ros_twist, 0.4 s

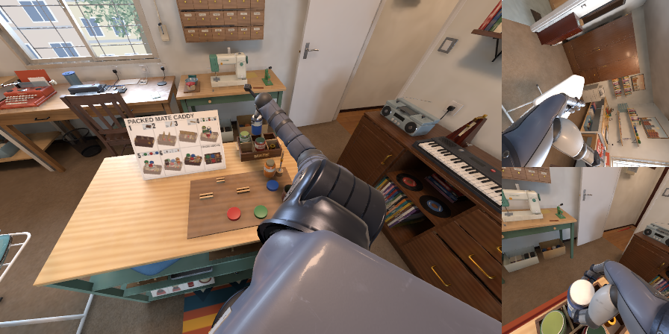R 496 -743 194, 47 -5 -88, -12 -99 -1, 52, tips 16 12 125, 23 78 125, 6 78 125, -10 43 56, -22 42 51. L 556 336 573, 96 -23 17, -28 -86 42, 96, tips 15 12 123, 21 -106 124, 4 -106 125, -13 -107 122, -28 -104 102. Base. Head -57 47. Camera 94 -67 674, 37 -56 -74, -83 -55 0

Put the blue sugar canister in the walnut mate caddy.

right_twist: {linear: {x: 0.001, y: -0.021, z: -0.061}, angular: {x: 0.00, y: 0.01, z: -0.06}}
right_gripper: {position: 0.037}
right_thumb: {thumb_x: 0.000, thumb_y: 0.000, thumb_z: 0.000}
right_index: {index_x: 0.000, index_y: 0.000, index_z: 0.000}
right_middle: {middle_x: 0.000, middle_y: 0.000, middle_z: 0.000}
right_ring: {ring_x: 0.000, ring_y: 0.000, ring_z: 0.000}
right_little: {little_x: 0.000, little_y: 0.000, little_z: 0.000}
left_twist: {linear: {x: 0.000, y: 0.000, z: 0.000}, angular: {x: 0.00, y: 0.00, z: 0.00}}
left_gripper: {position: 0.096}
left_thumb: {thumb_x: 0.000, thumb_y: 0.000, thumb_z: 0.000}
left_index: {index_x: 0.000, index_y: 0.000, index_z: 0.000}
left_middle: {middle_x: 0.000, middle_y: 0.000, middle_z: 0.000}
left_ring: {ring_x: 0.000, ring_y: 0.000, ring_z: 0.000}
left_little: {little_x: 0.000, little_y: 0.000, little_z: 0.000}
cmd_vel: {linear: {x: 0.000, y: 0.000}, angular: {z: 0.000}}
head: {pan: 0.00, tilt: 0.00}
